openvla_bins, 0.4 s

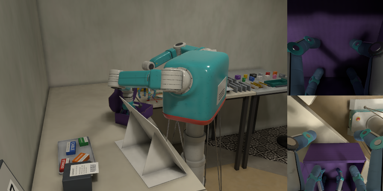R 22 7 1790, -5 97 22, 26 22 -94, 83, tips 0 -48 123, 48 0 123, 0 48 123, -47 0 123. L -96 150 1660, 1 94 35, 27 33 -90, 66, tips 0 40 123, 41 0 123, 0 -40 123, -40 0 123. Base. Camera 1538, -1 -94 -34

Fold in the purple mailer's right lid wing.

120 109 170 61 116 166 145 128 132 128 119 128 127 128 119 127 136 128 127 128 128 128 128 128 128 136 128 128 128 128 128 128 128 128 128 128 128 128 128 128 128
